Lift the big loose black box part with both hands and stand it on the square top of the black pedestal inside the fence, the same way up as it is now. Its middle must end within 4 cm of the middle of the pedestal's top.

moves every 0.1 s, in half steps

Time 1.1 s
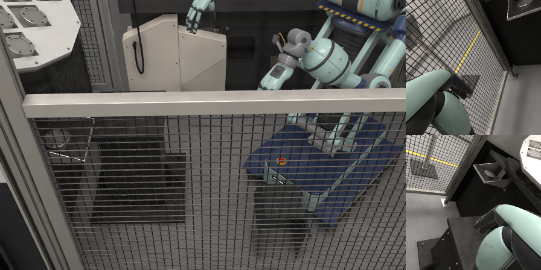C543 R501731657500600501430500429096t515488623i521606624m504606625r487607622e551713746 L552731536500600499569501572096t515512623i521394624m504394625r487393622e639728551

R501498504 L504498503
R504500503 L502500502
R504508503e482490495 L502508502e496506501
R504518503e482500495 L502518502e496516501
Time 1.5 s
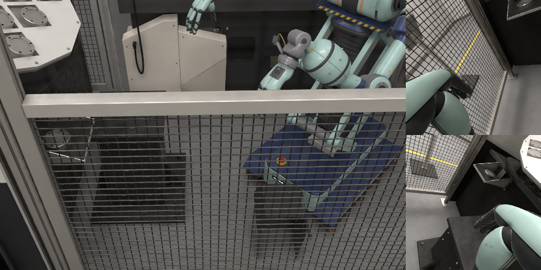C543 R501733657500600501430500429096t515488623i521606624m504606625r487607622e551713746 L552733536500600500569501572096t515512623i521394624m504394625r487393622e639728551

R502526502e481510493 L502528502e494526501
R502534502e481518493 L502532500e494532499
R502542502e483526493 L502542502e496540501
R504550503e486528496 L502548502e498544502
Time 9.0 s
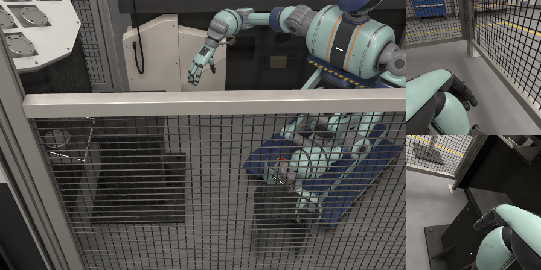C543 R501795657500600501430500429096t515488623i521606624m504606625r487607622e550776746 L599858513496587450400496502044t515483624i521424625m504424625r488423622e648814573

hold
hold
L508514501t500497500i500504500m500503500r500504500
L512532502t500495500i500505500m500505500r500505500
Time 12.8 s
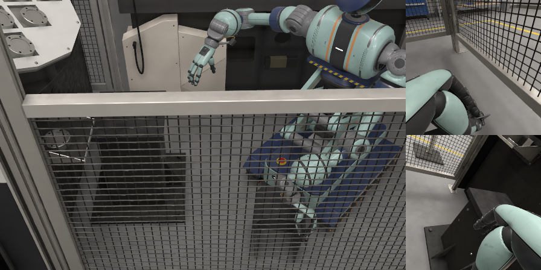C543 R501795657500600501430500429096t515488623i521606624m504606625r487607622e550776746 L595875507489587451402498518002t514463623i519445624m505446624r488444621e646813572

L441492461499538504500
L434490466499540504500
L429490476499542504500e461458476
L427490487502544502500e463456476
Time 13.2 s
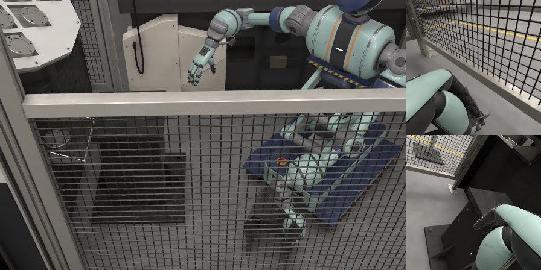C543 R501795657500600501430500429096t515488623i521606624m504606625r487607622e550776746 L580875500475587456411498546002t514463623i519445624m505446624r488445621e640806568

L428490498502544502500e462458484
L426490510501544504500e462464495
L426492520501542504500e464468501
L429492530502542502500e467472507
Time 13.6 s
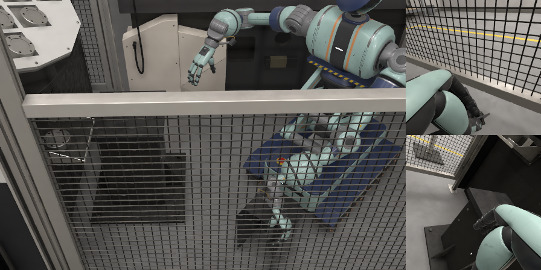C543 R501795657500600501430500429096t515488623i521606624m504606625r487607622e550776746 L563874501463587466430498571002t514463623i519445624m505446624r488445621e634799565

L432492539502544502500e471478508
L433492545502546502500e475478508
L434492551502548502500e475480508
L437492556504546503500e476484511
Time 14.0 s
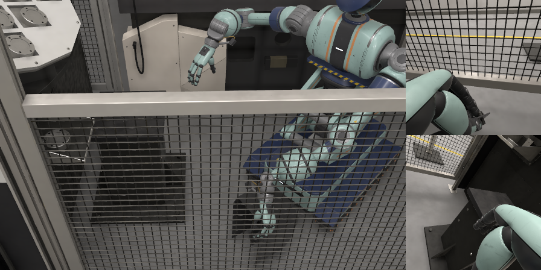C543 R501795657500600501430500429096t515488623i521606624m504606625r487607622e550776746 L547874510454587480457498590002t515463623i519445624m505446624r488446620e630796566

L445492559504544503500e478488509
L449494561504544503500e482494512
L452494564504544501500e483496518
L456494566504544501500e485502518
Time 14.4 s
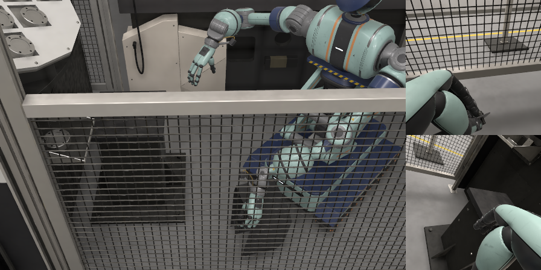C543 R501795657500600501430500429096t515488623i521606624m504606625r487607622e550776746 L534874523451587496488498599003t515463623i519445624m505446624r488446620e628794567

L460494569502544500500e487500518
L465494572502544500500
L467494576504546501500
L472494579504546501500
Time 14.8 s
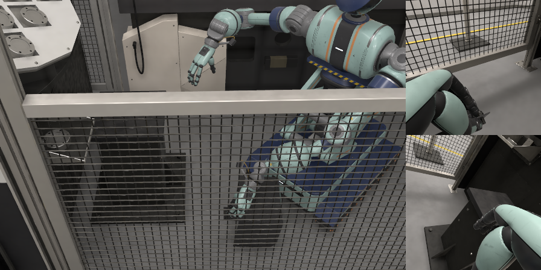C543 R501795657500600501430500429096t515488623i521606624m504606625r487607622e550776746 L525874539452587512520498598003t515463623i519445624m505446624r488447620e627795568

L476494583504548501500
L482494584504546501500
L486494581504544501500
L492494584504544499500
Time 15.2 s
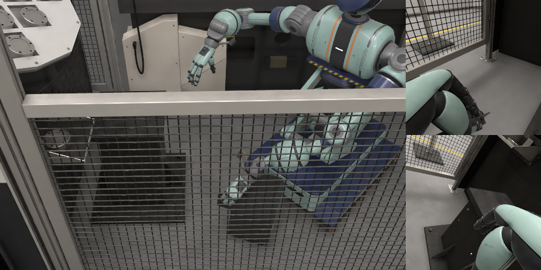C543 R501795657500600501430500429096t515488623i521606624m504606625r487607622e550776746 L519874556458587527551498586003t515463623i519445624m505446624r488447620e627796569

L496492584502546498500
L500492585502546498500t506463478i500523489r500501500
L502490587504544499500
L503488589504544499500e482498524
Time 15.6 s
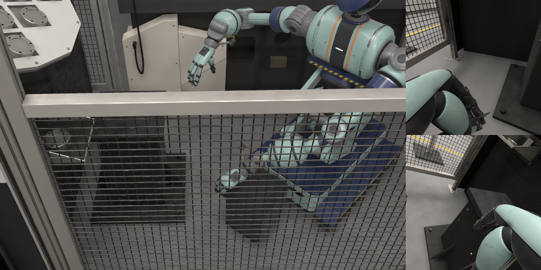C543 R501795657500600501430500429096t515488623i521606624m504606625r487607622e550776746 L518875574469587539576497565003t515463623i521445624m505447624r488447620e626795571

L503488589504544499500i498522489e479498531
L508490588502542498500
L510486586502540498500i498520490
L515486581503536496500
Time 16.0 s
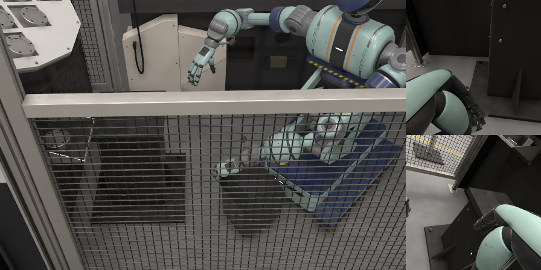C543 R501795657500600501430500429096t515488623i521606624m504606625r487607622e550776746 L517874592482586547592498539002t515463623i522445624m505446624r488446620e622795577

L516488569503532496500
L516488557500526498500i499521489m500510494
L514490544500518498500t506468484i499518492m500508496
L513492524501510496500t502487496i500507498m500503499r500501500
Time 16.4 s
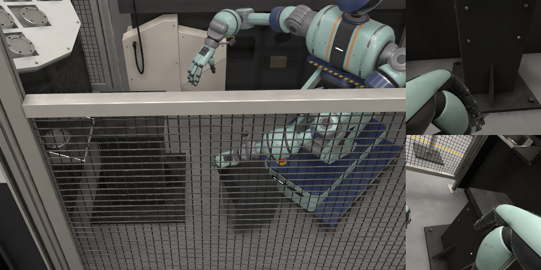C543 R501795657500600501430500429096t515488623i521606624m504606625r487607622e550776746 L519874604491587549598498522002t514463623i523445624m505447624r488446620e621796582

L511490510t500501500i498499500m500499500r500499500
hold
Lt501500499i499499499m500498500r500499500
Lt501500499i499499499r500499500
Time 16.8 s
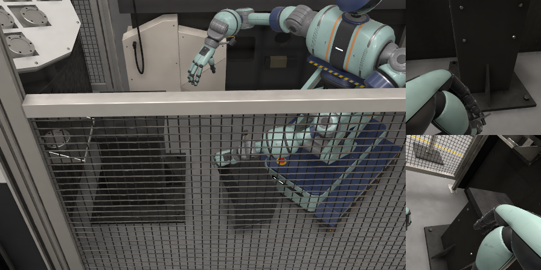C543 R501795657500600501430500429096t515488623i521606624m504606625r487607622e550776746 L519874605493586550598496520007t514466623i521443625m505445624r488445621e620795583

Lt500501499i499497500m500497500r500497500
L508494501500500500500t500505500i499493500m500492500r500492500
Lt501510501i500490501m500488501r500489501
Li501491501m499489501r500489501
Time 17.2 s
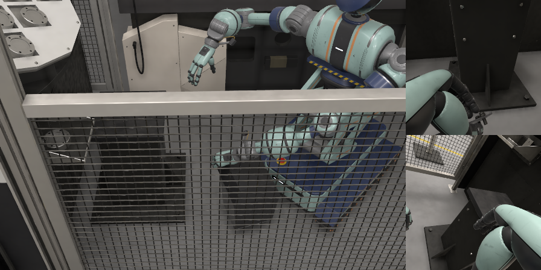C543 R501795657500600501430500429096t515488623i521606624m504606625r487607622e550776746 L519874605493586550598496520020t514471623i520436624m505437625r488437621e620795583

hold
hold
L510490501t500501501i500499500m500499500r500498500
L510478503t500504501i500496500m500496500r500495500
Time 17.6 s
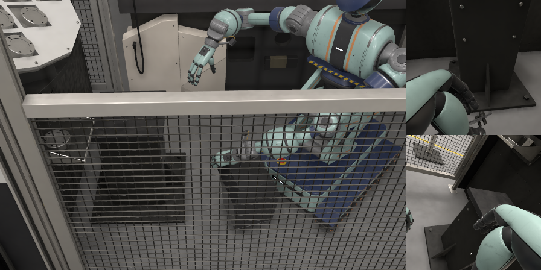C543 R501795657500600501430500429096t515488623i521606624m504606625r487607622e550776746 L519874605493586550598496520031t515477624i521431625m504431625r488430622e620795582

L509464505t500507500i500492500m500492500r500492500e505488466
L511446510t500509500i500490500m500490500r500490500e505478448
L514432512t500508500i500491500m500491500r500492500
L516428512i500495500m500495500
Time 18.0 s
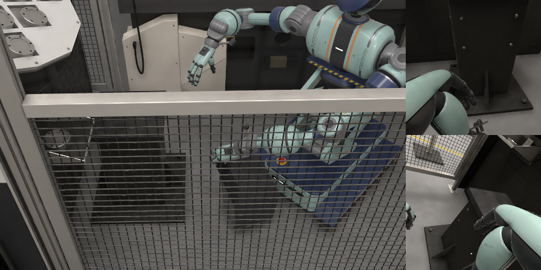C543 R501795657500600501430500429096t515488623i521606624m504606625r487607622e550776746 L520864607493587550598497520050t515485624i521420625m504420625r488420622e622791571

L512434512t500503500
L509458507
hold
L506496503
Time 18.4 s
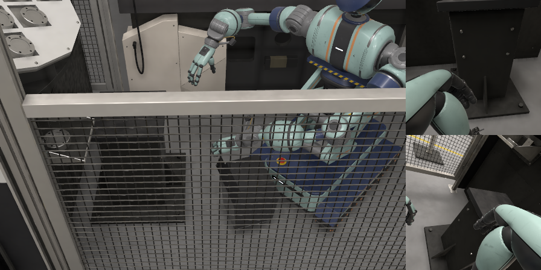C543 R501795657500600501430500429096t515488623i521606624m504606625r487607622e550776746 L522856608493586550598496520055t515488624i521418625m504418625r488418622e624788565

hold
hold
hold
Lt503498500i500497500
Lt527484499i501484499m500490501r499496500
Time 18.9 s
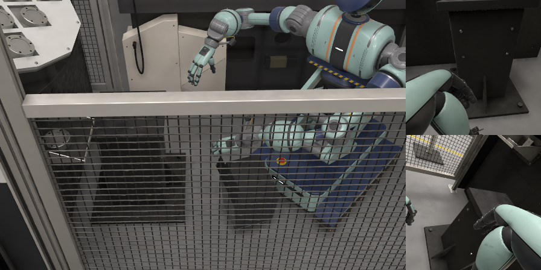C543 R501795657500600501430500429096t515488623i521606624m504606625r487607622e550776746 L522856608493586550598496520055t518487625i521416625m504418625r488418622e624788565

Lt549461488i503461490m500468500r498480500
Lt549441470i504451479m500447490r497458492
Lt521432457i504459475m500445478r496454484
Lt492445461i503479483m500464478r497466482
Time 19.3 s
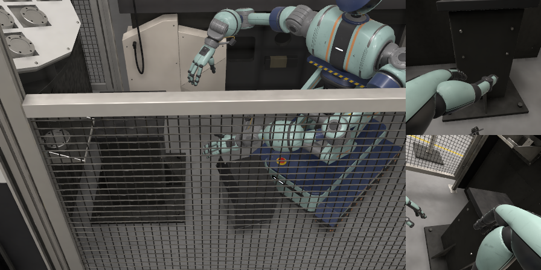C543 R501795657500600501430500429096t515488623i521606624m504606625r487607622e550776746 L522856608493586550598496520043t573417588i526362603m504357612r484371611e624788565

Lt484468477i502491491
Lt488488493m500494494r499490491
Lt493497500i500498498r499493493
R496500499498502498500t500503501i500497501m500497500r500497500 L512494500t496498500
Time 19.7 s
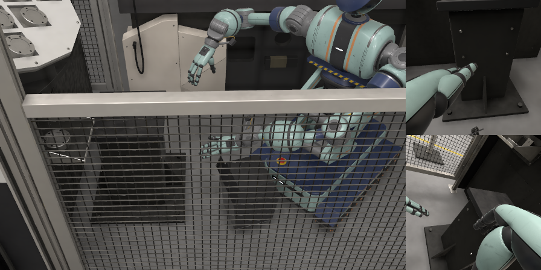C543 R501795657500600500430500429096t515488623i521606624m504606625r487607622e550776746 L522856608493586550598496520031t557397575i527357597m504346602r482356599e624788565

R482502495497506493500t500506501i500494501m500493500r500493500 L531486494t500499499r500498498
R473508490496510487500t500509501i500491501m500491500r500491500 L548478487e533496454
R471514488493512481500t500510500i500490500m500490500r500490500 L561474483t499500500e542494445
R479524489489516476500t500510500i500490500m500490500r500490500 L569472482500500498500e550496445
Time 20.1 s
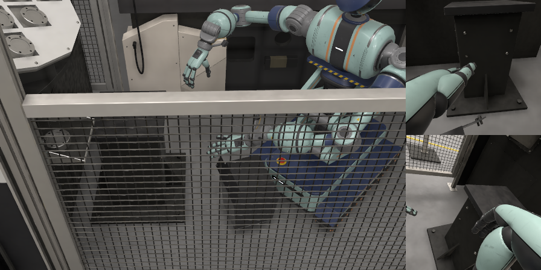C543 R496798654511599496425506434080t515499624i521593626m504595625r488595622e546771744 L532851604493587550598497520030t556396574i527356597m504346602r482355597e631787555

R495532491488520472500t500510500i500490500m500489500r500490500 L575472483501500496500e554496445
R511540492488524468500t500511500i500490500m500489500r500490500 L579472483501502494500e554492447
R523546491487526466500t500502500i500496500m500494500r500494500 L579474483501502494500e551488453
R535550493487526464500t500511500i500495500r500495500 L575476485503502492500
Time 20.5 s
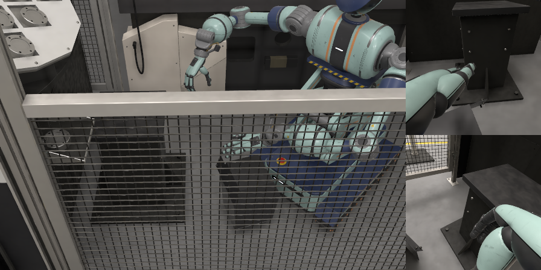C543 R499807651533593483417520448060t515509624i521584626m504584625r488584622e546773743 L548846600495587550598494521030t555396574i527356597m504346602r482355597e644786543

R545554494487524464500t499500500i500499500m500499500r500499500 L571480486503502492500
R551554493485524463500t500503500i500496500m500496500r500497500 L566484487503502492500
R555554494485526463500t500507499i500495499m500497499r500497500 L563484487503502492500
R558552492487526466500t502526495i500486498m500493498 L558486488501502492500
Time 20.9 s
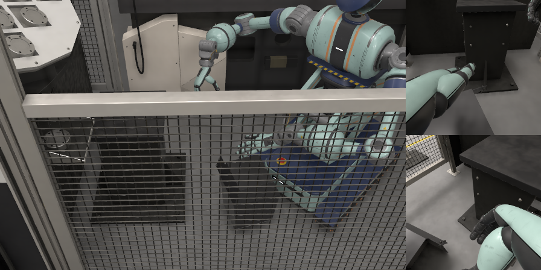C543 R510818649552578466417538460047t515517624i521578625m504580625r488580622e552782744 L562842597500586552597488520030t555396575i527356597m504346602r482355597e655784536

R560552492487526464500t500499500i501500500m500499500 L556488490501504492500
R562554491487526464500t500492501i500504501e535542497 L554490492503504492500
R560552490487526464500 L550490493503502492500
R558550488487524464500 L548492493503502492500e525482483
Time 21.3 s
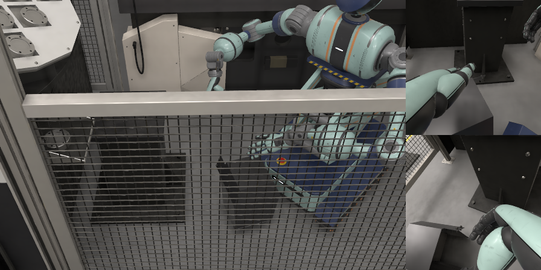C543 R523829646563559448423557472049t515515624i521579626m504579625r488580622e562792745 L573840595505585553597483518030t555396575i527356597m504346602r482355597e663781531

R556550488487524464500 L547492495503502490500
R554550488487526464500 L545494494501502492500
R553548485487526464500 L543496494501502492500
R551548485487526464500 L541496494503502492500
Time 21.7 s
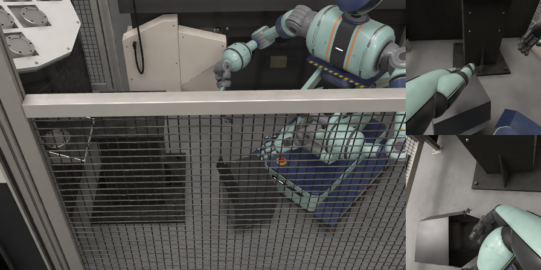C543 R534839642564535432436574478049t515515624i521579626m504579625r488580622e574801744 L583839593511583554596477516030t555396575i527356597m504346602r482355597e669778528

R547548485487526464500 L539496496503502492500
R543548482487526464500 L537498495503502492500
R539546481487526466500 L537500497503502490500
R535546481487526466500 L535502495501502490500
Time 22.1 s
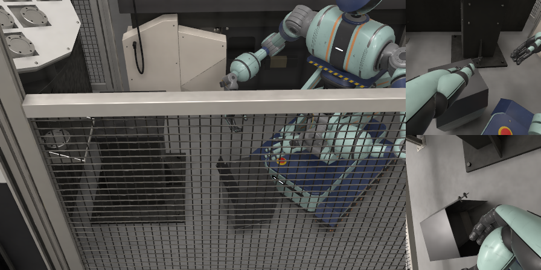C543 R542848637556511418454587481049t515515624i521579626m504579625r488580622e587809740 L591839592516581556595471515030t555396575i527356597m504346602r482355597e675776527

R531546480487526464500 L533502497501502492500
R525544477487526464500 L531502496503502492500
R524542475487524464500 L531504498503502492500
R518542474487524464500 L529506498501502492500
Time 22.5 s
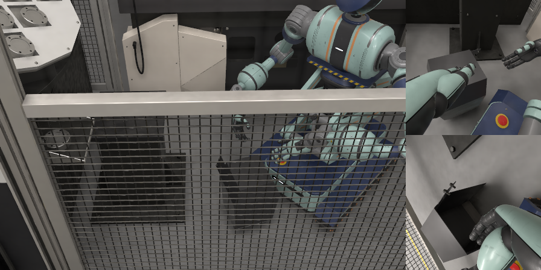C543 R547857632539489409476595478049t515515624i521579626m504579625r488580622e597816733 L597840591522579557593466513030t555396575i527356597m504346602r482355597e679775526

R514542472487526464500 L526510500501502490500e502496498
R508538471489526466500 L522510501503502490500e498494498
R505534468490524468500 L520512499503502492500
R501528468490520472500 L516514500503500494500
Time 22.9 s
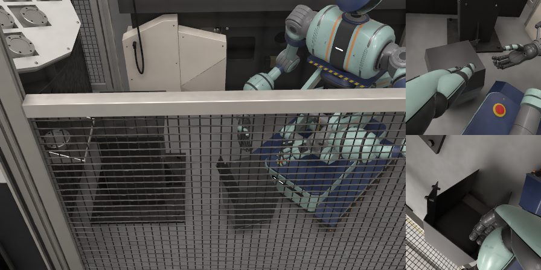C543 R547865625518473405495596472049t515515624i521579626m504579625r488580622e604822724 L602842591527577558591460511030t555396575i527356597m504346602r482355597e680774525

R501524468491516477500 L512516502501500494500
R501518468494512483500 L508518501501502494500
R503512468 L504520503501502496500
R502506474 L502516502500500498500
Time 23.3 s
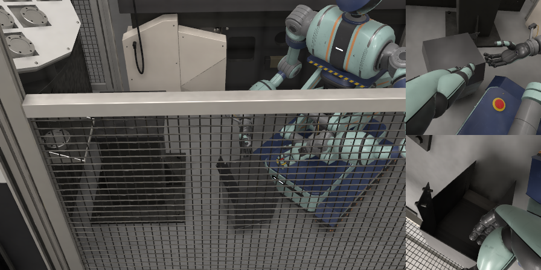C543 R547868618508468405503595469049t515515624i521579626m504579625r488580622e605825716 L603847591530575559589456510030t555396575i527356597m504346602r482355597e680775526

L500506502
R502500498
hold
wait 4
R500496502
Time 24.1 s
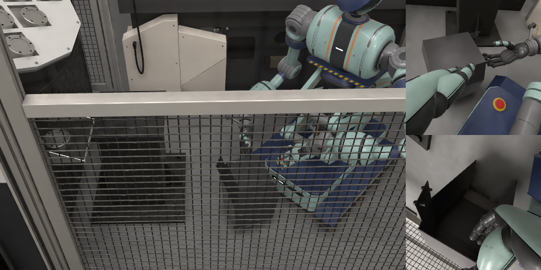C543 R547869617508469405503595469049t515515624i521579626m504579625r488580622e605825715 L603847591530575559589456510030t555396575i527356597m504346602r482355597e680776526

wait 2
R502500500
R502500498t500502500i500498500m500499500r500499500
R500498486t500503500r500497500
R498496469t501513499i500493499m500497500r500495500
